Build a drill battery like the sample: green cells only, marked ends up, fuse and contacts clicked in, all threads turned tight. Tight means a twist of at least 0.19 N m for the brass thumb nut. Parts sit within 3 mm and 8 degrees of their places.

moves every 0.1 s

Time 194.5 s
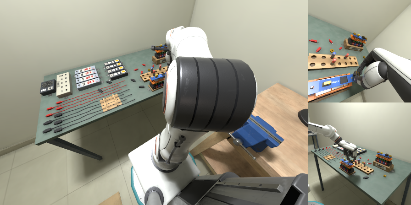C554 R528607410503600507519493598005t522548676i523584678m509564589r486561580l469559572e515524272

R494497495499481501500t503518495i502484495
R493498495499482501500
R493498495500482501500
R493498495500482501500
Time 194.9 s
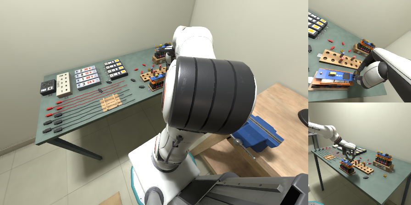C554 R525606408502600507487493599004t522549676i522585678m509564589r486561580l469559572e515524272

R493499495499482502500
R492499495499481502500
R491500495499482501500
R490501494499484501500
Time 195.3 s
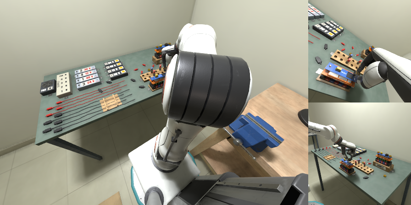C554 R521606406499600507461494592004t522549676i522585678m509564589r486561580l469559572e516524274

R491506494499489501500
R493512495
R495512496
hold
